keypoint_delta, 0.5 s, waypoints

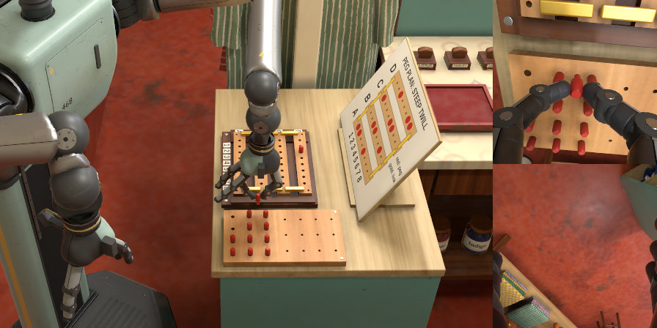R -254 1017 812, 0 100 0, 44 0 90, 126, tips 0 -75 145, 23 74 147, 0 74 147, -23 74 147. L 40 1237 1255, -3 100 0, 100 3 2, 9, tips 0 15 145, 23 -93 136, 0 -11 147, -23 -94 136. Base. Camera 1300, 1 67 74, 100 -1 0

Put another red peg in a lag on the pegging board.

R500501500t500500500i500500500m500500500r500500500 L593501589491499500508499501t500498499i500499500m500504498r500496497
